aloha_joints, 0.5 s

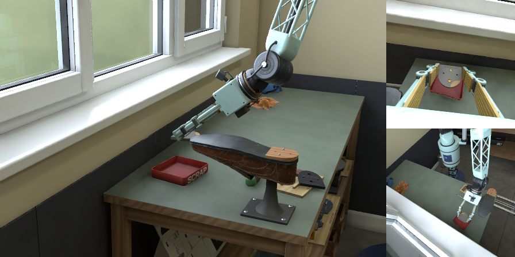R joints -36 55 104 -109 40 -27, 896 382 941, 74 -21 -64, -27 -96 1, 76. Torso joints 213. Base. Camera 692 1876 1429, 12 -94 -31, -99 -13 2
[-0.636, 0.954, 1.822, -1.899, 0.702, -0.463, 0.43, 0.213, 0.000, 0.000, 0.000]

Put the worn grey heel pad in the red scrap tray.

[-0.594, 1.079, 1.754, -2.026, 0.713, -0.358, 0.37, 0.213, 0.000, 0.000, 0.000]
